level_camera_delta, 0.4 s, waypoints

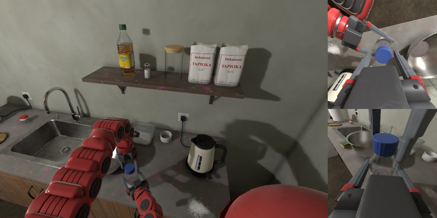R -167 703 454, -51 31 80, 85 0 53, 69. L -160 634 446, 1 100 0, -94 1 35, 68. Camera 840, 0 55 84, 100 0 0

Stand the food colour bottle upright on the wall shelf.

R500498500500501500490 L500499500500498500500
